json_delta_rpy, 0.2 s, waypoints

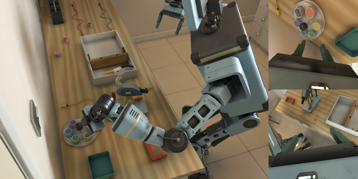R 329 -154 297, 26 58 -77, 90 -43 -2, 110. L 658 441 128, 50 -4 -87, -56 75 -36, 52. Base. Camera 345 1124 1079, 9 -71 -70, -99 -13 0

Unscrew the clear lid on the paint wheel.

{"right": {"position": {"x": -0.4, "y": -0.1, "z": 0.0}}, "left": {"position": {"x": -0.4, "y": 0.0, "z": 0.4}, "rotation": {"roll": 0.0, "pitch": -0.1, "yaw": 0.0}}, "base": {"forward": 9.0, "left": 5.7, "turn_left": -3.0}}
